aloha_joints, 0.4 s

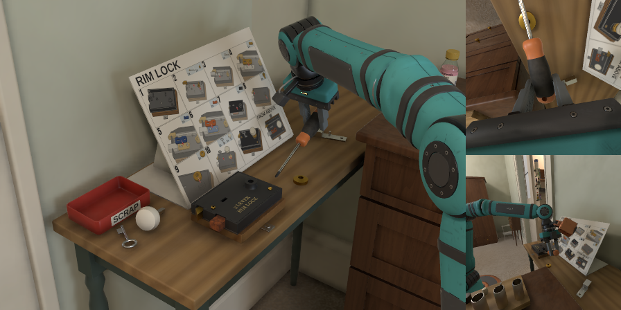R joints 7 13 85 -18 70 59, 822 -153 126, 17 -31 -94, 87 49 0, 32. Base. Camera -201 497 725, 79 -35 -50, -40 -92 1
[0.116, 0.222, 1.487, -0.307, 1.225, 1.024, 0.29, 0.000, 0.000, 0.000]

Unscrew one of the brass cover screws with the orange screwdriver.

[0.097, 0.201, 1.533, -0.332, 1.196, 1.048, 0.21, 0.000, 0.000, 0.000]
